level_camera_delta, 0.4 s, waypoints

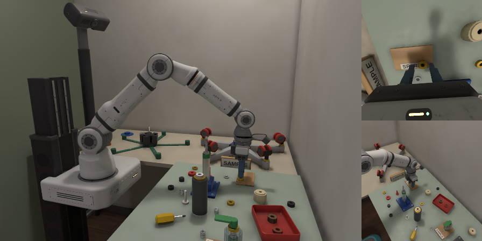R 240 424 926, -1 100 0, -31 -1 -95, 40. Camera 465, 0 22 98, 100 1 0

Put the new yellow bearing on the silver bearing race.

R497518498500500500500
